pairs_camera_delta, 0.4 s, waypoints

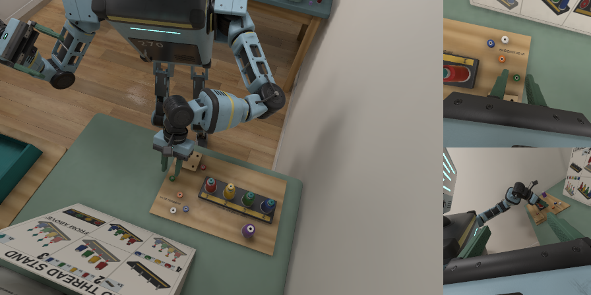R -484 -258 631, 93 38 -2, -38 92 -10, 110. L -162 71 720, -22 81 55, -93 -33 12, 34. Base. Camera 778, 6 -47 -88

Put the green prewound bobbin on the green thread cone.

R: position x=+0 y=+0 z=+0 | L: position x=-11 y=+26 z=+56 rotation rx=-0.7 ry=-0.3 rz=+0.3 | base forward=+0 left=+0 turn_left=+0.0
